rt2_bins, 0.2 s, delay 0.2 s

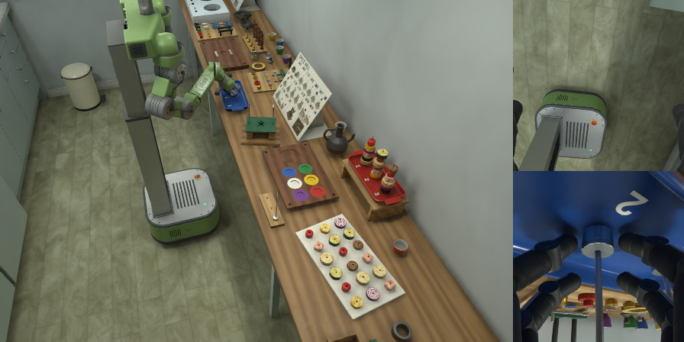R 429 122 885, 47 31 -82, -54 84 0, 31, tips 18 -23 147, 18 23 147, -18 23 146, -18 -23 147. L 95 750 934, 0 0 -100, 100 10 0, 126, tips 18 74 147, 18 -74 147, -18 -74 147, -18 74 147. Base. Camera 4 -1731 2141, 20 67 -71, 96 -29 0

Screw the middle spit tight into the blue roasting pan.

0 124 129 128 129 128 214 192 128 128 128 128 128 128 128 128 128 128 128 128 128 128 128 128 128 128 0 128 128 128 128 128 128 128 128 128 128 128 128 128 128 128
